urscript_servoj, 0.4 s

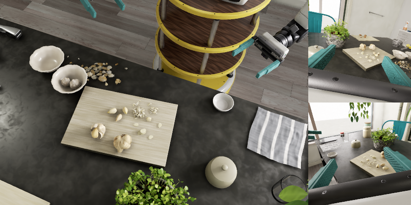R joints 32 41 9 107 71 74 20, 617 -124 269, 31 94 -16, 94 -27 19, 110. L joints 69 40 0 135 94 83 -4, 456 392 205, 95 -29 -7, -29 -96 -1, 110. Camera 1150 492 951, -41 -30 -86, -62 79 2
servoj([0.5596, 0.7086, 0.1526, 1.8678, 1.2422, 1.2872, 0.3522]) # right
rq_move(0) # right
servoj([1.2099, 0.7045, 0.0017, 2.3534, 1.6407, 1.4483, -0.0774]) # left
rq_move(0) # left

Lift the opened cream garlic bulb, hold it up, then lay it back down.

servoj([0.4100, 0.7042, 0.1734, 1.9058, 1.5040, 0.9400, 0.4265]) # right
servoj([1.2103, 0.7047, 0.0016, 2.3530, 1.6398, 1.4488, -0.0771]) # left
